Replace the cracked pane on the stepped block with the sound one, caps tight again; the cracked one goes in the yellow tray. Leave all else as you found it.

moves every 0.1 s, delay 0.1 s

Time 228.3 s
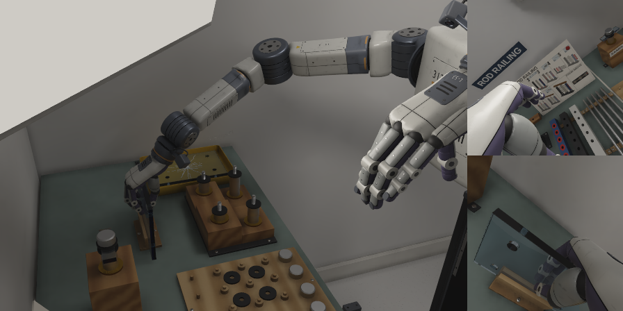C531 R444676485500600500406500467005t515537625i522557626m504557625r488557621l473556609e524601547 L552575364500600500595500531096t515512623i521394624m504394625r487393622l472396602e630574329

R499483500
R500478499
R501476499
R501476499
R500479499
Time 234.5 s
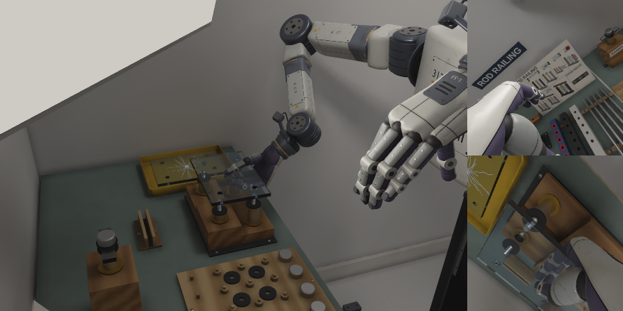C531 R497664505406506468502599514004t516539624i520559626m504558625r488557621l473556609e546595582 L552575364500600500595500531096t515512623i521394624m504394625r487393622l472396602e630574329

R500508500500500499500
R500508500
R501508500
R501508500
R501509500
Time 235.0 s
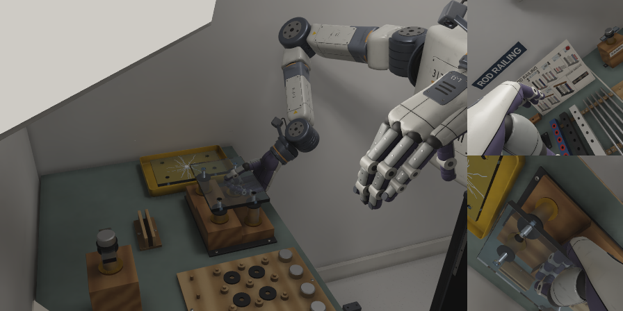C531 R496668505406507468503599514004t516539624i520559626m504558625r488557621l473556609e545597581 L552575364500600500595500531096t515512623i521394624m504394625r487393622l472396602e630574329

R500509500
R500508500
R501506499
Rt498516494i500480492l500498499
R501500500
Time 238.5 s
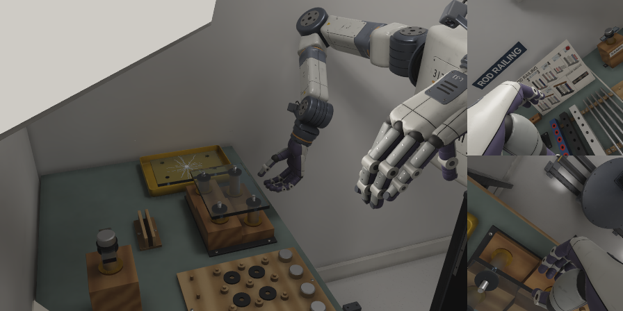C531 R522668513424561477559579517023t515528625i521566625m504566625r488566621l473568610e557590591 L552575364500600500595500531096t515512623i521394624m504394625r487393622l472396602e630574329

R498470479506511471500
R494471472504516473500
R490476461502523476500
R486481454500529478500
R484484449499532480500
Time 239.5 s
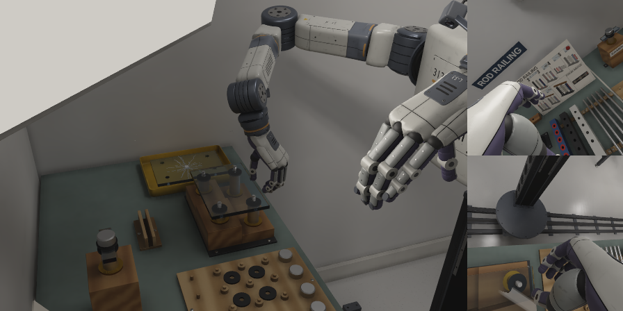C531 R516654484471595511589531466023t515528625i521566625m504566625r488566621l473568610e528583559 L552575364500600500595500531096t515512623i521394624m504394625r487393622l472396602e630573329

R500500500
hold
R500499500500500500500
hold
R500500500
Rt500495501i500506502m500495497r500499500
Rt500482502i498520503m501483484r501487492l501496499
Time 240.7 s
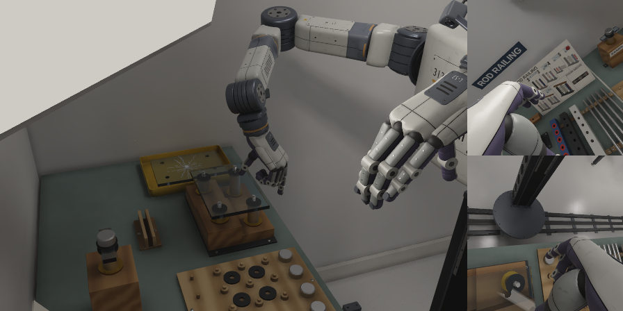C531 R516654484471595511589531466070t515490624i516605624m506544581r490539574l479537571e528583559 L552575364500600500595500531096t515512623i521394624m504394625r487393622l472396602e630573329

Rm500500495r500500498l500500495
R500500498499501500500t500506501i499494501r500500498l500501497
R498499490498505499500t500516501i499488501
R495498479497510497500t500516500i500488501r500501498
R491497462496517495500t500513495i500493499
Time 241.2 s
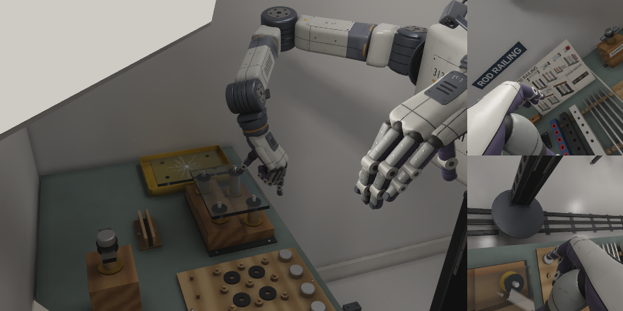C531 R515654482472595511587530462056t515498624i515594627m506544574r490540567l478539560e527583557 L552575364500600500595500531096t515512623i521394624m504394625r487393622l472396602e630573329

R488497449494522494500t500510489i500492490e487504469
R487497441493526493500t500511484i500490485e487504466
R487496440492527493500t501508490i501491488e489503467
R487495440492528493500t500504500i501495497m500500499r500500499l501500499
R487495441492527494500t500501497i501498495m500500501l501500500
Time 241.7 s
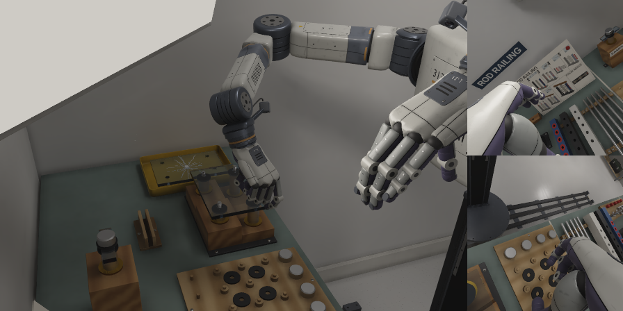C531 R511652457487599509569516429031t516515610i516580612m506544574r490540566l478539560e522585541 L552575364500600500595500531096t515512623i521394624m504394625r487393622l472396602e629574329

R487496441492527494500t500503498i500497499m500500499l500500499
R488497444492525494500t500509496i500492498m500500497r500500497l500500497
R490497455494521495500t500499499i500502499m501500500r500500501l500499500e497502476
R493498470496514497500t500501500i501498497m501500500r500501500l501500500e498498482
R497499485498507499500t500494499i500505498m500500502r500500502l500500502
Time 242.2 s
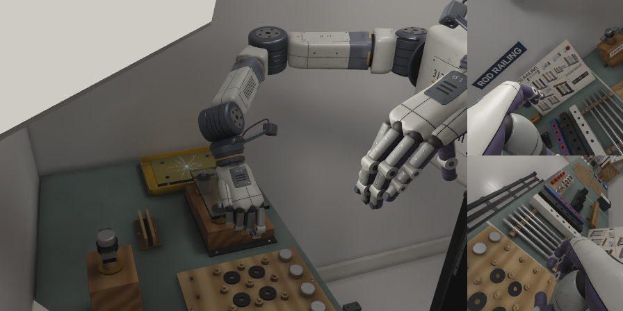C531 R505650430500600501535501406026t516518608i516576609m507544573r490540566l479539559e519588527 L552575364500600500595500531096t515512623i521394624m504394625r487393622l472396602e630573329

R499500495499503500500t500502499i500499500m499500500r500500499l500501500
Rt500497499i499503499m499500501r500500501l500500501
hold
hold
hold
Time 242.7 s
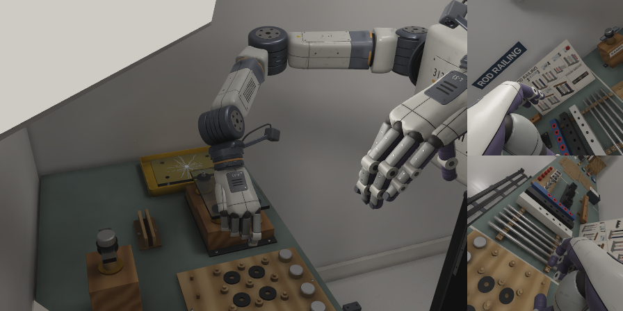C531 R505650429500600500532500405030t516516607i516578608m506544574r490540566l479539560e519588527 L552575364500600500595500531096t515512623i521394624m504394625r487393622l472396602e630573329

hold
R500504500e500505501 L500504500e501503500
R500510500e500511501 L500510500e501509500
R500518500e500518501 L500517500e501516500
R500523500e500522501 L500523500e501521500
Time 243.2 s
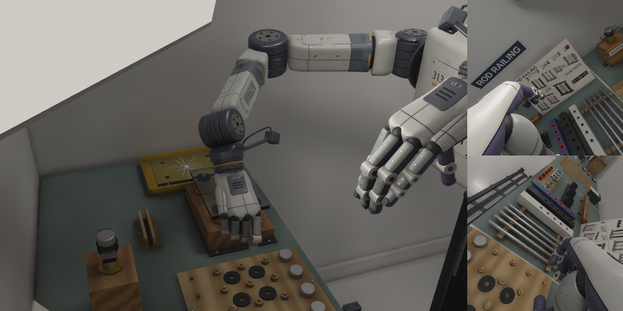C531 R505655429500600500532500405031t516515607i516579608m506544574r490540566l479539560e519591527 L552580364500600500595500531096t515512623i521394624m504394625r487393622l472396602e630576329

R500527500e500524501 L500526500e502524500
R500527500e500525500 L500528500e501525500
R500525500e500524500 L500525500e500525500
R500523500e500524501 L500524500e499524500
R500522500e500522501 L500521500e499522500
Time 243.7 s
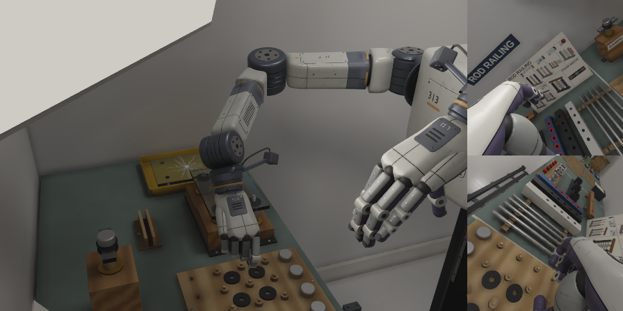C531 R505667429500600500532500405031t516515607i516579608m506544574r490540566l479539560e519603527 L552592364500600500595500531096t515512623i521394624m504394625r487393622l472396602e631588329

R500520500e500521501 L500520500e500520500
R500521500e500521500 L500521500e500521500
R500522500e500522500 L500522500e500522500
R500521500e500521501 L500521500e500522500
R500523500e500523501 L500523500e500523500
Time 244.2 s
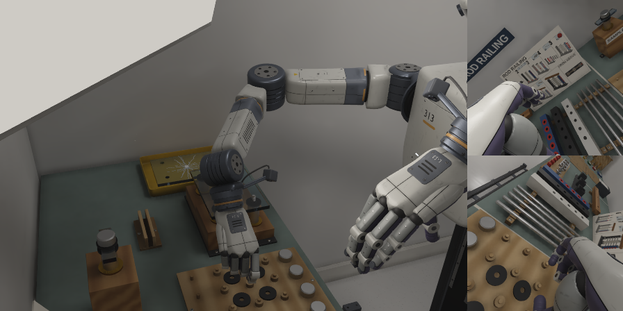C531 R505678429500600500532500405031t516515607i516579608m506544574r490540566l479539560e519613527 L552603364500600500595500531096t515512623i521394624m504394625r487393622l472396602e631599329

R500524500e500524501 L500524500e500524500
R500525500e500525500 L500525500e500524500
R500522500e500523500 L500522500e500523500
R500519500e500521501 L500519500e498522500
R500513500e500516501 L500514500e497518501
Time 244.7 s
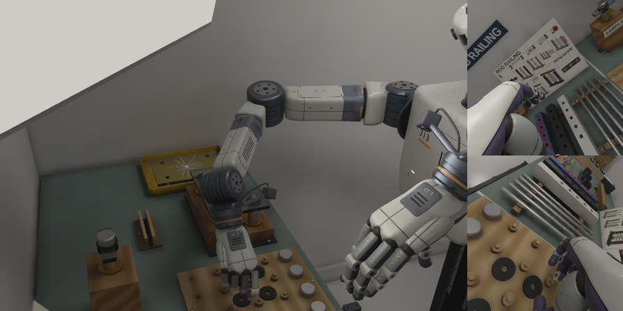C531 R505688429500600500532500405031t516515607i516579608m506544574r490540567l479539560e519625527 L552612364500600500595500531096t515512623i521394624m504394625r487393622l472396602e631610329

R500507500
hold
hold
hold
hold
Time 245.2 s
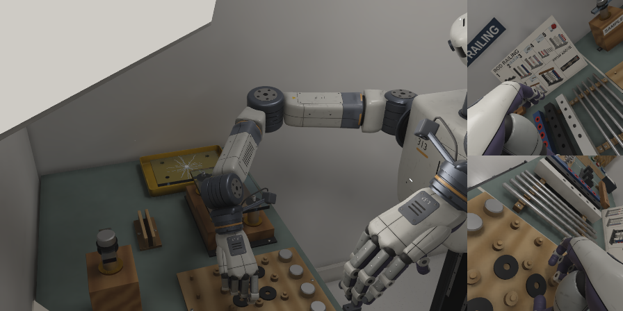C531 R505689429500600500532500405031t516515607i516579608m506544574r490540567l479539560e519627527 L552614364500600500595500531096t515512623i521394624m504394625r487393622l472396602e630612330

hold
R499507500
R499513500499500500500
R498517500
R498517500
R499514500
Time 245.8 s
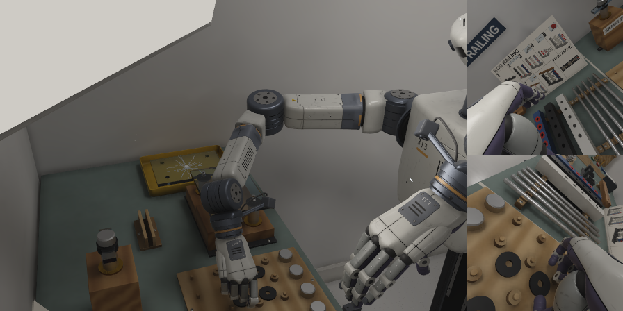C531 R505694429500600499532500405031t516515607i516579608m506544574r490540567l479539560e519630527 L552614364500600500595500531096t515512623i521394624m504394625r487393622l472396602e630612329

R500511499
hold
R500502500
hold
Rt501512499i501488500
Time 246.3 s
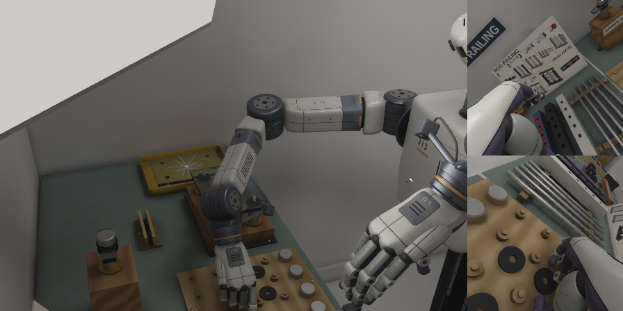C531 R505697429500600499532500405031t516515607i516579608m506544574r490540567l479539560e519632526 L552614364500600500595500531096t515512623i521394624m504394625r487393622l472396602e630612330

hold
Ri501488500
Rt500503500i500499500
Rt500498499i501498499m500500499r500500498l500500499
Rt500499499i501497498m500500497r500500497l501500497
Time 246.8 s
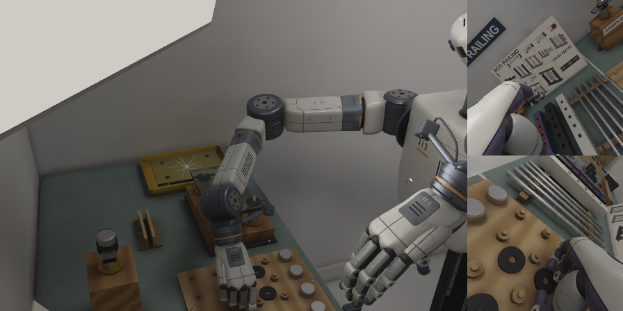C531 R505697429500600499532499405020t517522607i517570608m506544574r490540566l479539559e519632526 L552614364500600500595500531096t515512623i521394624m504394625r487393622l472396602e630612329

R500500500t500501499i501495499
R500495500m500500497r500500497
R500490500m500500497r500500497l500500498
R499487500m501500497l500500498e499490499
R500481501m501500497r500501497l500500498
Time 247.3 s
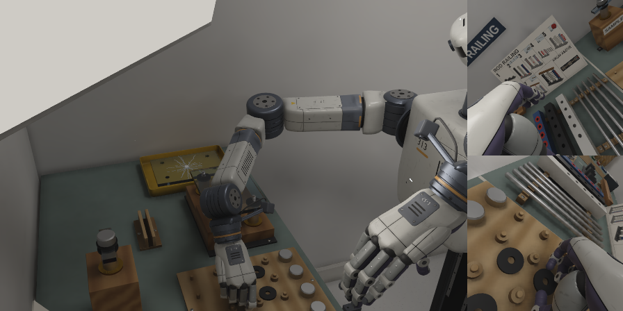C531 R504694429500600499532500405020t517522607i517570608m506544569r490540562l479539556e519630527 L552614364500600500595500530096t515512623i521394624m504394625r487393622l472396602e630612329

R500472503500502500500m500500497l500501498
R500461507500505500500
R499451512500509500500e503470520
R499448520500512500500e505465525
R499450529500513499500e509466534
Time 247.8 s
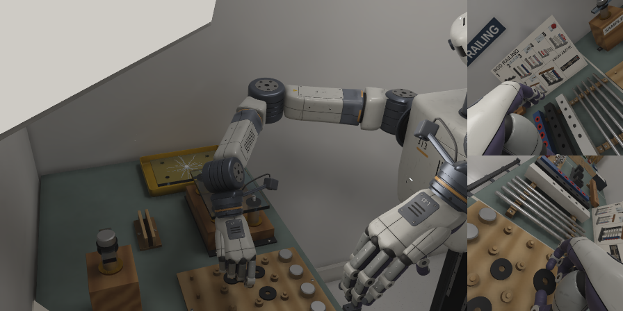C531 R504675433499600499522500403020t517522607i517570608m506544566r490541560l479540554e520618534 L552614364500600500595500531096t515512623i521394624m504394625r487393622l472396602e630612329

R499462540500513499500
R498478550500513499500
R497491557500513500500
R497498560500512500500e524498554
R497499560500511500500e527500551
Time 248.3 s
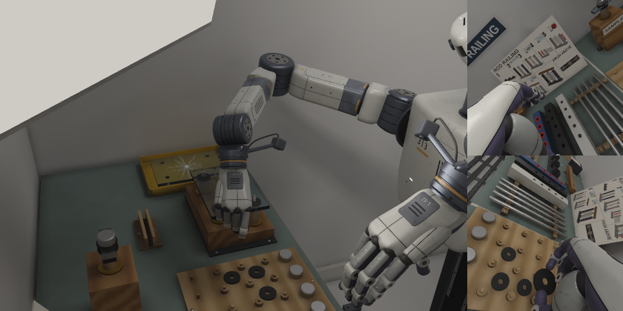C531 R503665460499600499499499400020t517522607i517570608m506544566r490541560l479540554e529612558 L552614364500600500595500530096t515512623i521394624m504394625r487393622l472396602e630612329

R497500560501511499500e530503550
R497501559501512499500e533506548
R497501560501512499500e535508545
R497501560500511500500e538511543
R497500559500511500500e540511540
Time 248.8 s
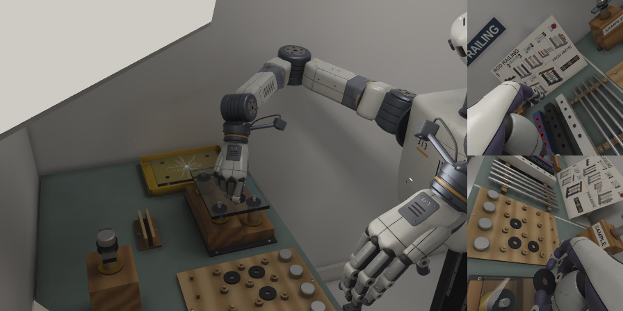C531 R502665485500600499482499402020t517522607i517570608m506544566r490541560l479540554e545615581 L552614364500600500595500531096t515512623i521394624m504394625r487393622l472396602e630612329

R498501560501511500500e540512535
R497501559501512500500e541511531
R497501560501512500500
R497503559500511500500
R497505551500510500500
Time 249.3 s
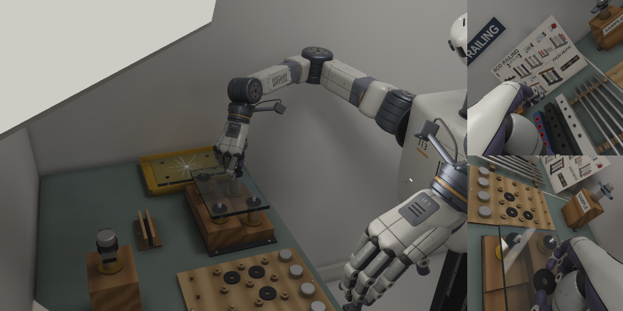C531 R500666517499600499462499408020t517522607i517570608m506544566r490541560l479540554e564621596 L552614364500600500595500531096t515512623i521394624m504394625r487393622l472396602e630612329

R498508537500508500500
R499508521
R500505509501502499500
hold
hold
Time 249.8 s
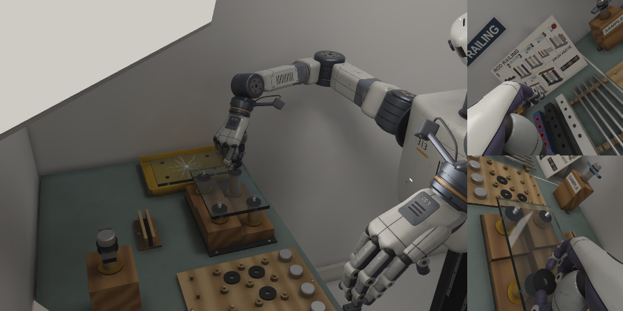C531 R500668525500600500456500410020t517522607i517570608m506544566r490541560l479540554e571624599 L552614364500600500595500531096t515512623i521394624m504394625r487393622l472396602e630612329

hold
hold
hold
R499500499
hold
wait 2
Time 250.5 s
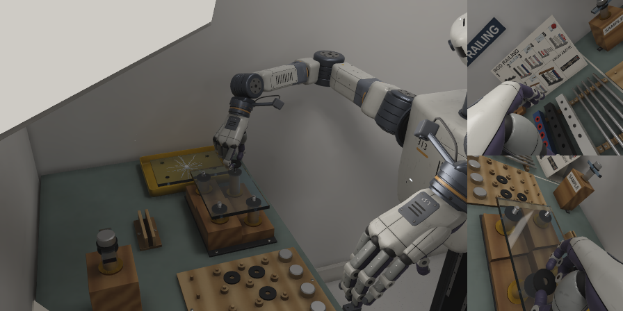C531 R500668525500600500456500410020t517522607i517570608m506544566r490541560l479540554e571624599 L552614364500600500595500531096t515512623i521394624m504394625r487393622l472396602e630612329

R500503500
R501506501
R501509501
R501509500500500501500
R500509500
R500508500
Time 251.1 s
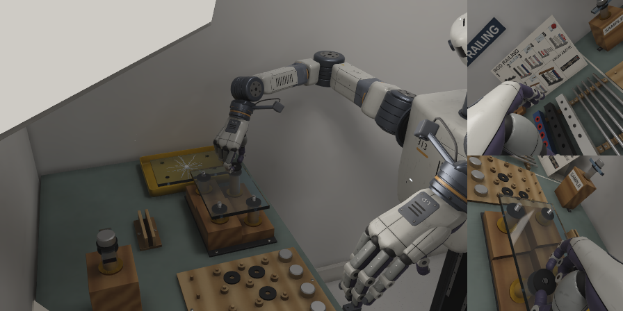C531 R500671525500600500456500410020t517522607i517570608m506544566r490541560l479540554e571624599 L552614364500600500595500531096t515512623i521394624m504394625r487393622l472396602e630612329

R500506500
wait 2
Rt500501499i500497498r500501499
Rt500501500i500499500r500501500
Rt500499500i500501500r500499500
Rt500496500i500503500r500499500
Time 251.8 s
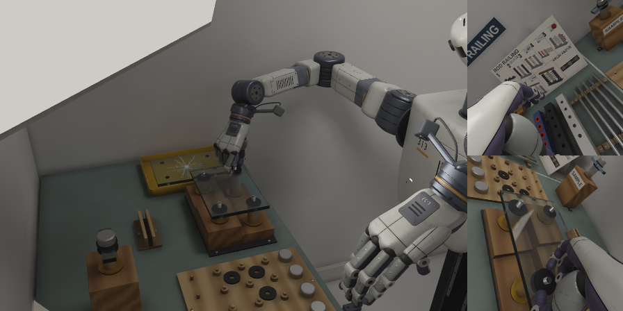C531 R500673525499600500456499410020t517522607i517570608m506544566r490541559l479540554e572625599 L552614364500600500595500531096t515512623i521394624m504394625r487393622l472396602e630612329

Rt499494500i500505500
Rt499493501i499509500m500500504r500500502l500500502
Rt499497500m500500506l501498503
Ri499506499m500500506
R499499500i500501500m500500504r500500502l501499503
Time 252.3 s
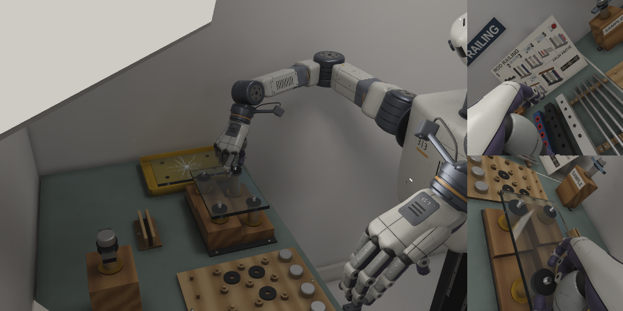C531 R500673525499600500456500410031t516515607i516579608m506543572r490541561l479539556e572625599 L552614364500600500595500531096t515512623i521394624m504394625r487393622l472396602e630612329

R499492500i500499500r500500502l500500502
R500483498
R503478487500497500500m500500501r500500502l500500501
R506479473500494500500r500500502l500500501
R509486457500491500500
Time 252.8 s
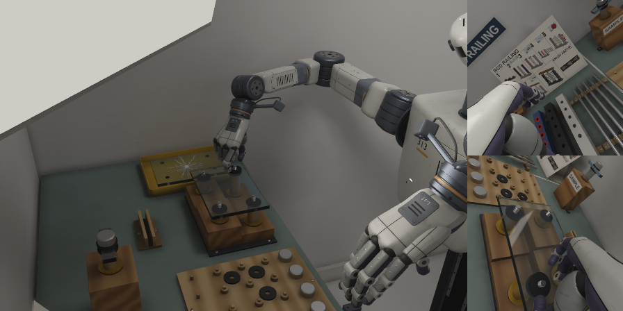C531 R501666520499600500459499409030t516515607i516578608m506543574r490540564l479539559e569623598 L552614364500600500595500531096t515512623i521394624m504394625r487393622l472396602e630612329

R511494445500489500500r500500502
R513499438500487500500e462484477
R513500437500487500500e460483473
R513499438500488500500e460482469
R514499438500488500500
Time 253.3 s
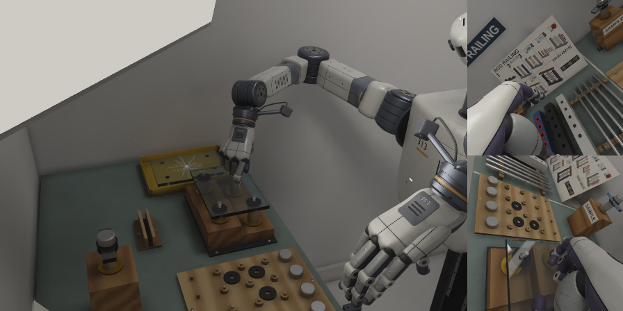C531 R507664492499600500478500402030t516515607i516578608m506543574r490540566l479539559e551616586 L552614364500600500595500531096t515512623i521394624m504394625r487393622l472396602e630612329

R513499438499487500500
R513499438499487500500
R512499438499488500500e464490454
R513500438500488500500e466489449
R513502439500487500500e469493447
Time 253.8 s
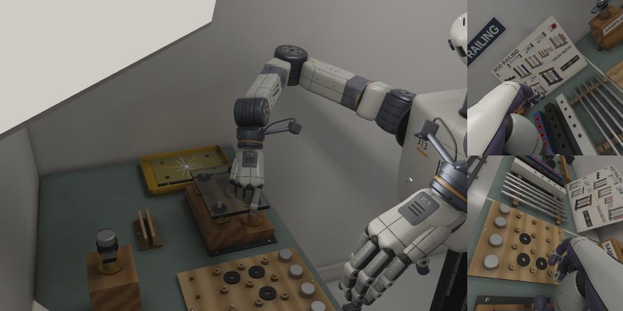C531 R512664465500600500496500400030t516515607i516578608m506543574r490540566l479539559e533611565 L552614364500600500595500531096t515512623i521394624m504394625r487393622l472396602e630612329

R513507440500486500500e472499446
R511519446499486500500e476508448
R510534453499485500500e480517452
R507548466499486500500
R504553477500487500500
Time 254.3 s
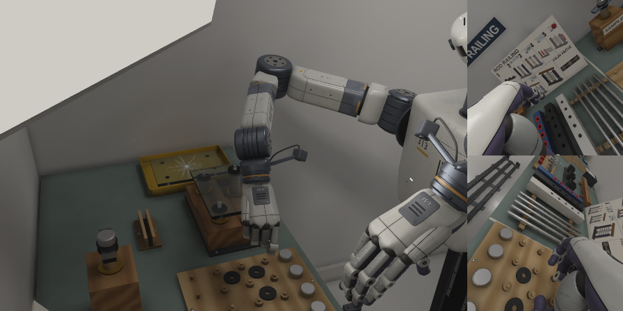C531 R518673439500600500520500402030t516515607i516578608m506543574r490540566l479539559e522616541 L552614364500600500595500531096t515512623i521394624m504394625r487393622l472396602e630612329

R502546487500490500500
R502532492499493501500
R501516496
R501506499
R500500500500500500500
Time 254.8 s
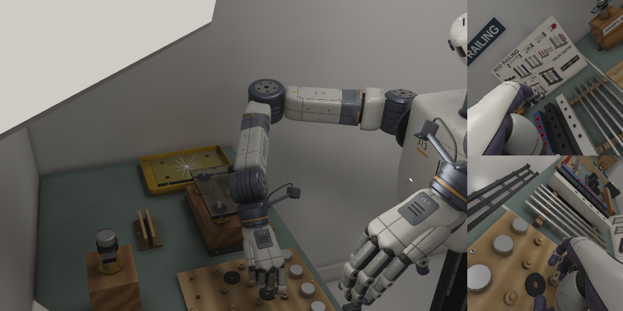C531 R519689434499600499533500405030t516515607i516578608m506543574r490540566l479539559e520625535 L552614364500600500595500531096t515512623i521394624m504394625r487393622l472396602e630612329

R500500501
hold
R500503500
R500509500e499500497
R500515500e499502496
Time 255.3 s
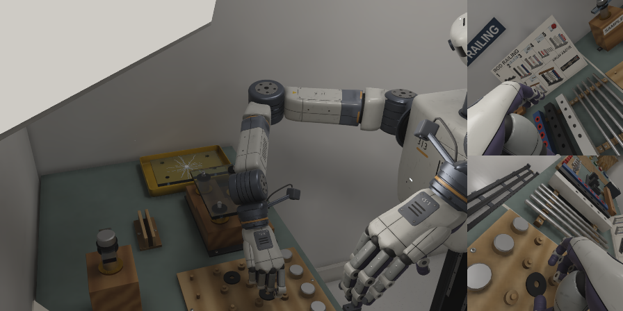C531 R519691434500600500533500405030t516515607i516578608m506543574r490540566l479539559e520626535 L552614364500600500595500531096t515512623i521394624m504394625r487393622l472396602e630612329

R499516500e500506497 Le499501500
R499514500
R499511500
R500508500
hold
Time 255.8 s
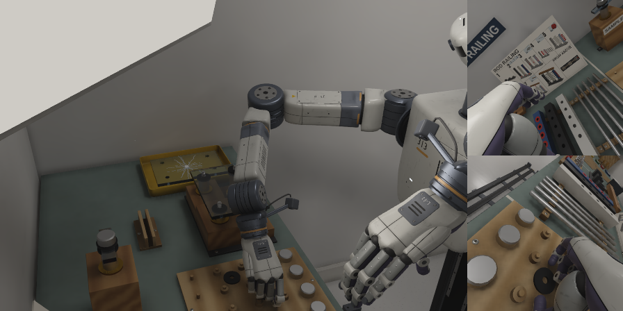C531 R519697434500600499533500405030t516515607i516578608m506543574r490540566l479539559e520628534 L552614364500600500595500531096t515512623i521394624m504394625r487393622l472396602e630612329

R500501500501500500500
hold
Rt501512499i501488500
hold
Ri501488500
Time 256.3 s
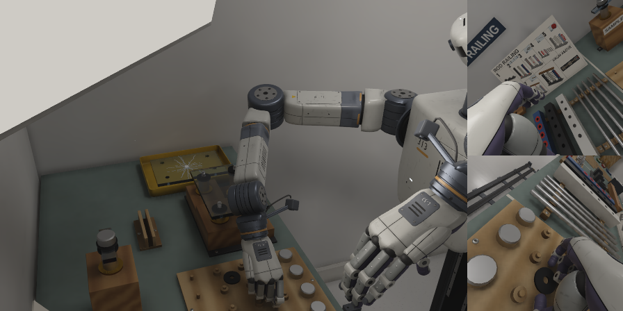C531 R519697434500600500533500405020t516523607i517571608m506543574r490540566l479539559e520628534 L552614364500600500595500531096t515512623i521394624m504394625r487393622l472396602e630612329

Rt500501500i500499499
Rt500498499i501497498m500500499r500500499l500501499
Rt500499499m500500497r500500497l501501498
R500499500t500501499i501495499l501500497
R500495500i500497500m500500497r500500497l501500497
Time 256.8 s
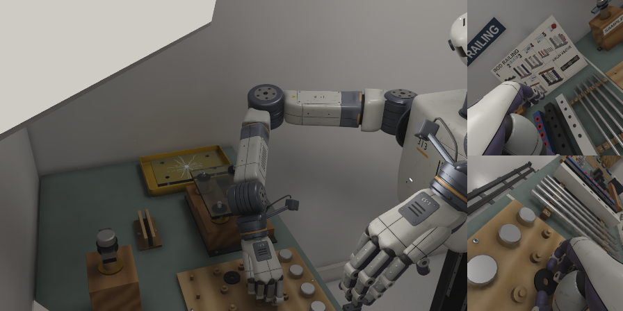C531 R519697434500600500533500405020t516521606i517569607m506543572r491540564l479539557e520628534 L552614364500600500595500531096t515512623i521394624m504394625r487393622l472396602e630612329

R500490500m500500497r500500497
R500487500t500502499m500500497l500501498
R500481501500501500500m500500497r499500497
R499473503500503500500m500500497r499501498
R497462506500505500500e503476512
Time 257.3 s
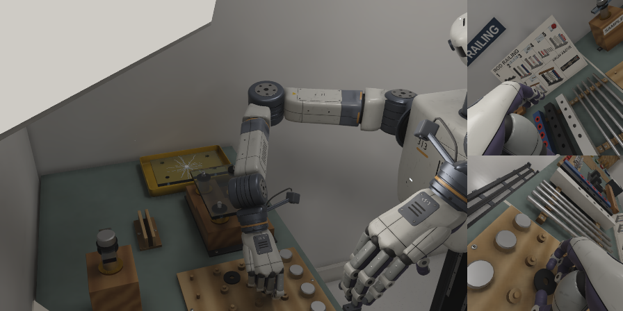C531 R519688435500600500530500405020t517522607i517570608m506544567r490541560l479540554e520625535 L552614364500600500595500531096t515512623i521394624m504394625r487393622l472396602e630612329

R495453509500508500500e505470516
R492449515500511500500e507470520
R489450523500513499500e510473527
R484461534500514499500e514479537
R480476544500513500500e517488542
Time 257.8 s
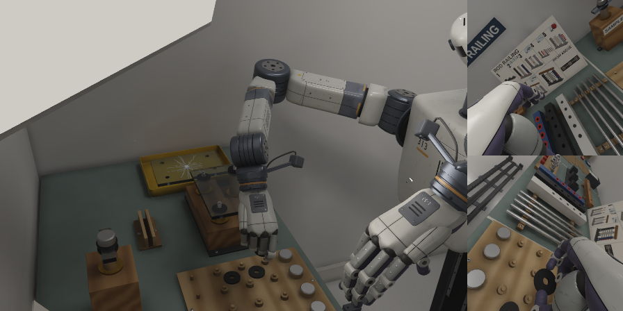C531 R514667443500600500514500401020t517522607i517570608m506544566r490541560l479540554e524612547 L552614364500600500595500531096t515512623i521394624m504394625r487393622l472396602e630612329

R476489550500513500500e519498545
R475496552500512500500e520503543
R474499553500512500500e521506540
R475500553501511500500e522505537
R475501553501511500500e523507535
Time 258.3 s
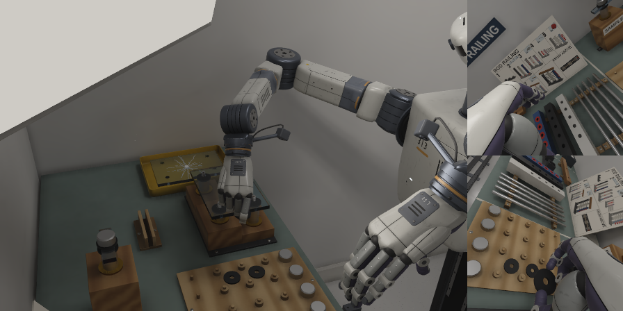C531 R503664468500600500493500400020t517522607i517570608m506544566r490541560l479540554e534612567 L552614364500600500595500531096t515512623i521394624m504394625r487393622l472396602e630612329

R475501553500511500500e524507533
R475501552500512500500e523507529
R475501552500512500500e522505525
R475500552501512500500
R474500552501511500500
